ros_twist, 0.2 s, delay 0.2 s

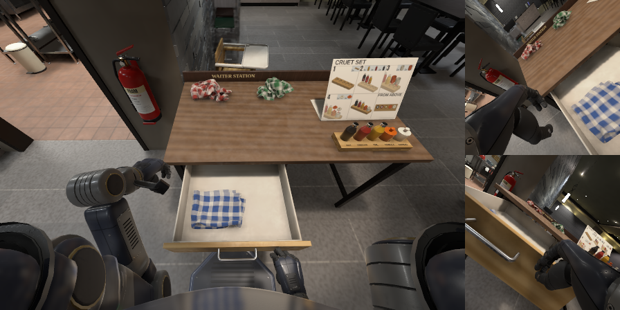R 154 -152 752, 47 6 -88, 87 11 48, 0, tips 15 38 124, 24 52 126, 7 52 125, -10 40 66, -21 39 60. L 350 229 952, 0 0 -100, -100 9 0, 36, tips 15 -22 124, 24 -72 125, 7 -72 125, -10 -40 66, -21 -39 60. Base. Head 0 54. Camera 103 -1 1452, 58 0 -81, 0 -100 0

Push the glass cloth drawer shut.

right_twist: {linear: {x: 0.001, y: 0.001, z: -0.069}, angular: {x: 0.01, y: -0.07, z: -0.01}}
right_gripper: {position: 0.000}
right_thumb: {thumb_x: 0.008, thumb_y: 0.067, thumb_z: -0.029}
right_index: {index_x: -0.009, index_y: -0.035, index_z: -0.012}
right_middle: {middle_x: -0.005, middle_y: -0.036, middle_z: -0.019}
right_ring: {ring_x: 0.000, ring_y: 0.000, ring_z: -0.009}
right_little: {little_x: -0.002, little_y: 0.001, little_z: -0.010}
left_twist: {linear: {x: 0.000, y: 0.000, z: 0.000}, angular: {x: 0.00, y: 0.00, z: 0.00}}
left_gripper: {position: 0.035}
left_thumb: {thumb_x: 0.000, thumb_y: 0.000, thumb_z: 0.000}
left_index: {index_x: 0.000, index_y: 0.000, index_z: 0.000}
left_middle: {middle_x: 0.000, middle_y: 0.000, middle_z: 0.000}
left_ring: {ring_x: 0.000, ring_y: 0.000, ring_z: 0.000}
left_little: {little_x: 0.000, little_y: 0.000, little_z: 0.000}
cmd_vel: {linear: {x: 0.000, y: 0.000}, angular: {z: 0.00}}
head: {pan: 0.00, tilt: 0.00}
